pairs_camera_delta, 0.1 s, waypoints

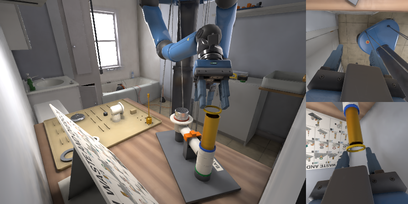R 159 4 378, -8 93 -35, 99 4 -11, 45. L 264 -5 769, -5 95 30, -54 -28 80, 70. Base. Camera 1268, -1 -92 -39

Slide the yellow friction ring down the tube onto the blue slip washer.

R: position x=+1 y=+13 z=-1 rotation rx=-0.1 ry=+0.0 rz=-0.1 grip=-10 | L: position x=+0 y=+0 z=+0 | base forward=+0 left=+0 turn_left=+0.0
